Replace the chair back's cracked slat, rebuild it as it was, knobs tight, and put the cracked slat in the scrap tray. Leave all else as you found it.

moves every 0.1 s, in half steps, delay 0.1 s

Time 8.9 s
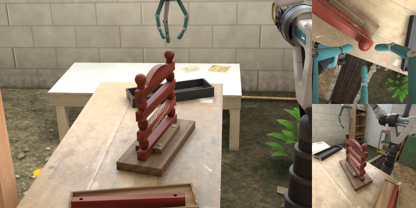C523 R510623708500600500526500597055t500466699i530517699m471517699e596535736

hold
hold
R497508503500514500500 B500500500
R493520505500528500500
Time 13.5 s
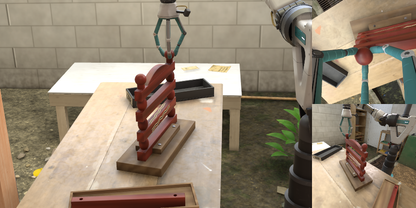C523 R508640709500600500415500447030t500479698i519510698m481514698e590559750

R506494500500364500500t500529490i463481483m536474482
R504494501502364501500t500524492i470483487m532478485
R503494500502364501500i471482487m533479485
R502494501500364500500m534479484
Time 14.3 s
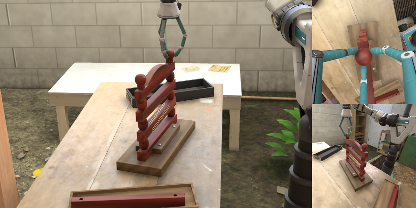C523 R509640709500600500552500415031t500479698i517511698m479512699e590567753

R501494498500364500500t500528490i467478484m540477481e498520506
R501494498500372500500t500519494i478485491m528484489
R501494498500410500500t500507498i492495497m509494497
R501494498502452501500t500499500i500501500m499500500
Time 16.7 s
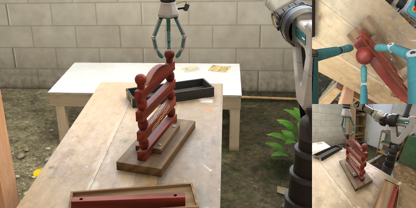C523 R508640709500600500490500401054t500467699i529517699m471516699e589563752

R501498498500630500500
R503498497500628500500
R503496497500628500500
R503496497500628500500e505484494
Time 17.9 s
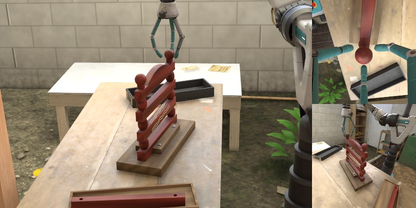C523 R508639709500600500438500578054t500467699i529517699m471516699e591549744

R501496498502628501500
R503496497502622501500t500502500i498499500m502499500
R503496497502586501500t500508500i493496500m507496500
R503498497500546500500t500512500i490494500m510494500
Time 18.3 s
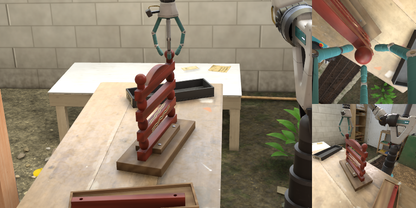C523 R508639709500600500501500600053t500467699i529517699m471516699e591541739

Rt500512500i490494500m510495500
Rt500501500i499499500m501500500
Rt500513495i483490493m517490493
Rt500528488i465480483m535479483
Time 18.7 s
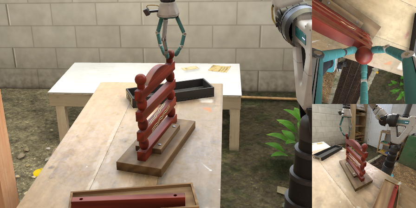C523 R508639709500600500530500595035t500476700i521512700m479512700e591539737

Rt500538483i454474475m545473475
R503496500500492500500
R503494500500456500500t500536485
R503494500500414500500
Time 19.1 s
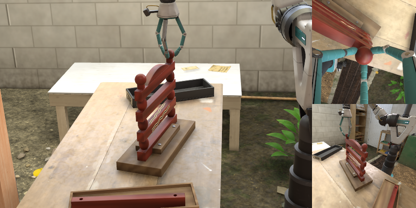C523 R508640709500600500529500596031t500478698i519511698m481511698e591539737

R503494500500384500500i457473476
R503494500499372502500
R503494500499370502500
R503494500500370500500
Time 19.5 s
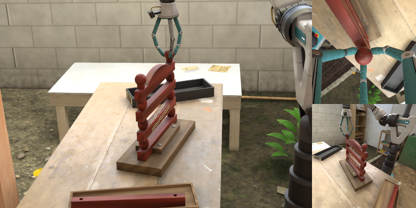C523 R508640709500600500470500595031t500478698i517512698m480510698e591546742

R503494500502370501500
R503494500500368500500
R503494500500368500500i458473476m546476476
R502494501500370500500
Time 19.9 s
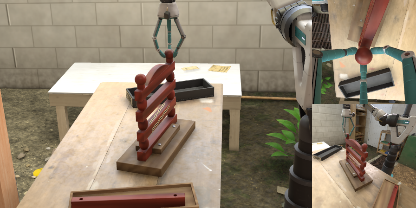C523 R508640709500600500411500546031t500478698i518512698m480510698e591553747

R502494501500370500500
R502494501500370500500
R502494501500368500500
R502494501502368501500e495534515
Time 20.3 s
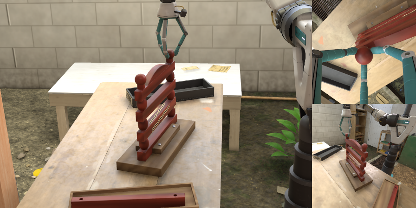C523 R508640709500600500402500479031t500478698i519511698m481511698e590558750

R501494498502368501500t500534486i456472475m544474475
R501494498502370501500
R500494500500370500500
R500494500500370500500
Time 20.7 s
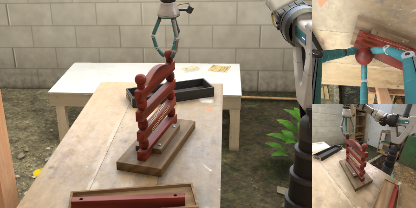C523 R508640709500600500455500411031t500479697i518511698m481511698e590563752

R500494500502370501500
R501494498502370501500e496522507
R501494498502370501500
R501494498502370501500
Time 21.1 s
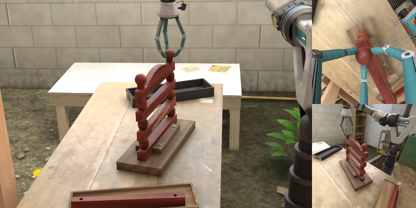C523 R508640709500600499532499405031t500479697i518512698m480511698e589565753

R501494498502370501500i458471476m546474476
R501494498502370501500e498518506
R501494498502370501500
R501494498502378501500t500526491i467477484m536480484
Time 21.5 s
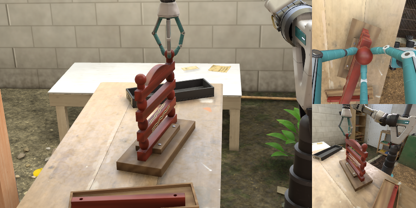C523 R508640709500600499585500448031t500479697i518512698m480511698e589568753

R501494498502414501500t500509497i488492496m513493496
R503494497500454500500t500499500i501500500m500501500
Rt500499500i501501500m499501500
R503496497t500499500i502500500
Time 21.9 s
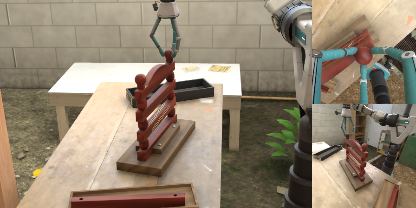C523 R508639709500600500599500512033t500477698i518512699m479511699e588569754

Rt500499500i502500500m499501500
Rt500494500i506503500m495503500
Rt500491501i507504500m494504500
Rt500493501i506503500
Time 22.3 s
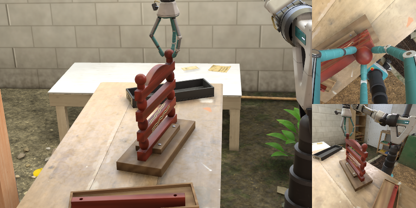C523 R508639709500600500599500514040t500474698i522514699m476513699e588569754

R503498497502508501500t500497501
R501498498502544501500i502500501
R501496498500586500500m499501501e503504503
R501496498500614500500
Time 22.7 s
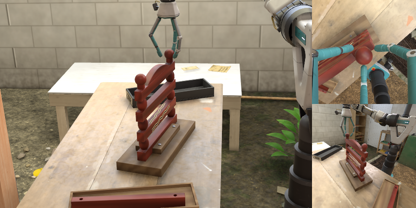C523 R508639709500600500599500511052t500467699i528517699m472516699e588569754

R503498497500626500500
R503498497500628500500
R503496497500628500500
R503496497500628500500e504492498
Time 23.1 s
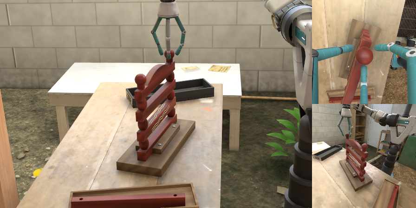C523 R508639709500600500578500438054t500467699i529517700m471517700e589567753

R503496497500630500500
R504498498500630500500
R501498498500630500500
R501496498500628500500e503490497
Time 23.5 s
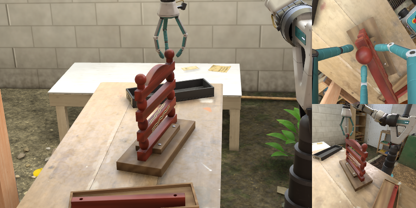C523 R508639709500600500511500401054t500467699i529517700m471517700e589564752

R501496498500628500500
R503496497500628500500
R503498497500630500500
R503498497500630500500e505486494
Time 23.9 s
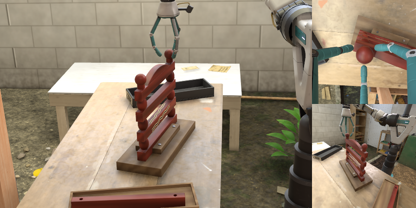C523 R508639709500600500437500422054t500467699i529517700m471517700e590561751

R501498498500628500500
R501498498500628500500
R503496497500628500500
R503496497500630500500
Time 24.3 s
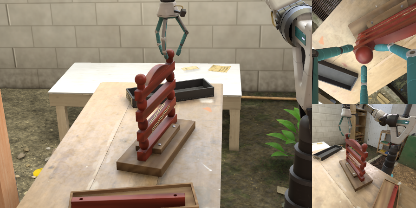C523 R508639709500600500401500490054t500467699i529517700m471517700e590557749

R503496497500630500500e505476488
R503496497500630500500
R503498497500628500500
R501498498502628501500
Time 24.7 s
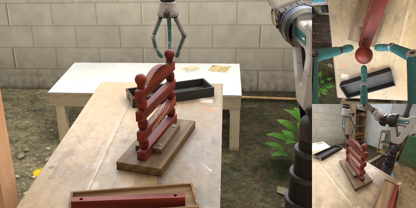C523 R508639709500600500423500564054t500467699i529517700m471517700e591551746

R501498498502628501500
R501496498500628500500
R503496497500622500500t500502501i497498500m503498500
R503496497500586500500t500507501i492496500m508496500
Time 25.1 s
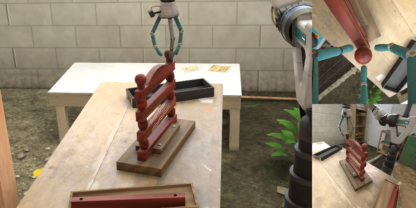C523 R508639709500600500491500600054t500467699i529517700m471517700e591543741

R503496497502546501500t500512500i489494500m511494500
Rt500513500i489494500m511494500
Rt500505498i494496498m506496498
R503498500500500500500t500516494i480488492m520488492
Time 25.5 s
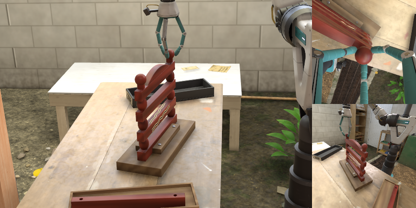C523 R508639709500600500530500595034t500476700i520512700m479512700e591539737

Rt500529488i465480483m535479483
Rt500536486i458476478m542475478
R501496498500492500500t500539483i454474474m546473474
R503496500500456500500t500538484
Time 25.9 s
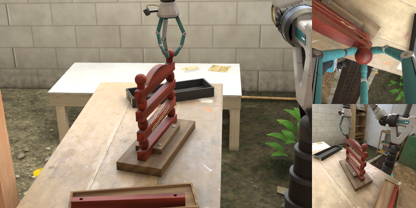C523 R508639709500600500530500595030t500478698i518510699m481511699e591539737

R503496500500414500500
R503494500500384500500
R503494500500372500500
R503494500500370500500
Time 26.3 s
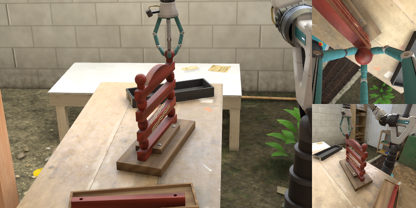C523 R508639709500600500489500599030t500478698i518511699m481511699e591544741

R503494500500370500500
R503494500500370500500
R503494500500368500500
R503494500500368500500
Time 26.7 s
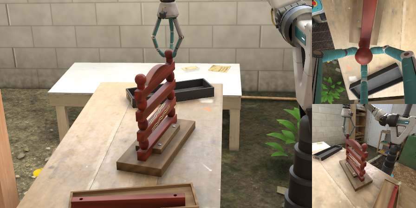C523 R508639709500600500422500563030t500478698i518511699m481511699e591551746

R502494501500368500500
R502494501500370500500
R502494501500370500500
R502494501500370500500e494536516
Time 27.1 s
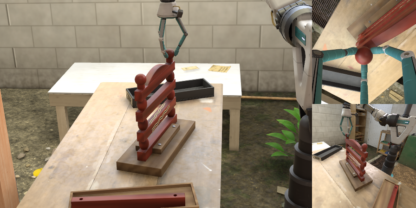C523 R508639709500600500401500488030t500479698i518511699m482511699e590557749

R502494501500368500500
R502494501502368501500
R500494500502368501500
R500494500502370501500
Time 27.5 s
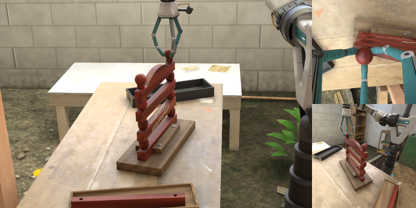C523 R508639709500600500439500421030t500479698i518511699m482512699e590562751

R500494500500370500500
R500494500502370501500t500536486i454472474m546471474
R501494498502368501500e496522507
R501494498502368501500
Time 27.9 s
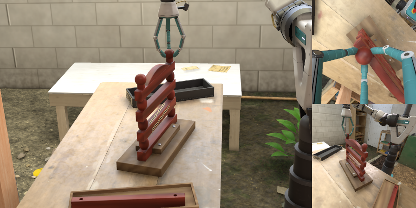C523 R508639709500600499513499401030t500479698i518512699m481512699e590565752

R501494498502368501500
R501494498502370501500
R501494498502370501500e498518506
R501494498502372501500
